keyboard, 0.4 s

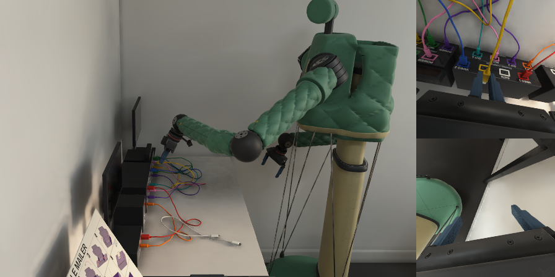R 405 894 2238, -31 93 19, -61 -35 72, 110. L -192 712 1843, -44 90 -3, 6 0 -100, 14. Base. Camera 889, 1 31 95, 100 -4 0

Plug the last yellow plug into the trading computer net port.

L> a12 f56 s1 l1 x14
